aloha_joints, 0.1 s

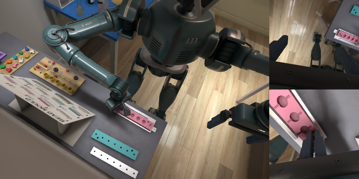R joints 87 42 -105 123 -102 77 21, 350 -134 41, 1 0 -100, 88 -48 1, 5. L joints 127 49 -97 98 117 -108 51, 414 242 360, 0 1 -100, 0 -100 -1, 110. Torso joints 363. Base. Camera 635 -37 773, -50 -6 -86, -34 93 13
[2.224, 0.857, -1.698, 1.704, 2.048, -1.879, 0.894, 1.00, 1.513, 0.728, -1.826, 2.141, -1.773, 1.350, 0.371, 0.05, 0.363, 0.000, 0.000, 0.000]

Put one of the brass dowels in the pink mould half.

[2.223, 0.850, -1.698, 1.692, 2.048, -1.882, 0.889, 1.00, 1.491, 0.724, -1.844, 2.126, -1.796, 1.330, 0.368, 0.00, 0.361, 0.000, 0.000, 0.000]
